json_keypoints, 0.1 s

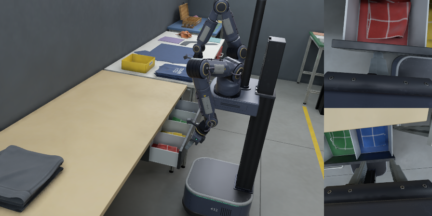R 312 -152 912, 0 0 -100, 0 -100 0, 51. L 207 429 710, 46 0 -89, 1 -100 0, 0. Base. Camera -33 1925 1633, 24 -88 -42, -95 -30 8
{"right": {"points": [311.7, -151.4, 1031.8, 311.5, -116.2, 911.8, 311.5, -186.9, 911.9]}, "left": {"points": [151.1, 428.1, 816.1, 206.8, 418.7, 709.8, 206.5, 438.7, 709.7]}, "base": [0.0, 0.0, 0.000]}

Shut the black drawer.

{"right": {"points": [311.8, -151.3, 1031.7, 311.6, -115.9, 911.7, 311.6, -186.7, 911.8]}, "left": {"points": [165.1, 427.6, 812.9, 227.7, 418.1, 710.5, 227.6, 438.2, 710.5]}, "base": [-0.1, 0.0, 0.000]}
